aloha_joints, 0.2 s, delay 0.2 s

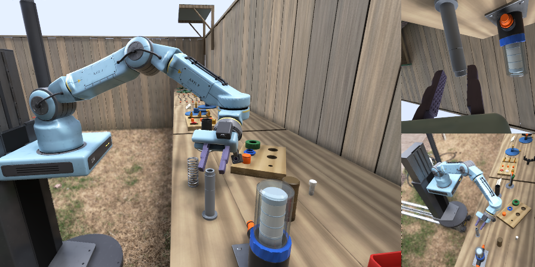R joints 17 63 -20 61 -66 75 91, 596 -435 109, -35 -76 -55, 91 -42 1, 33. Torso joints 507. Camera 508 -841 304, 11 95 -28, 99 -12 -1
[0.295, 1.098, -0.342, 1.068, -1.146, 1.317, 1.590, 0.46, 0.507]

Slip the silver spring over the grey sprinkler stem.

[0.327, 0.992, -0.264, 1.117, -0.989, 1.326, 1.720, 0.52, 0.507]
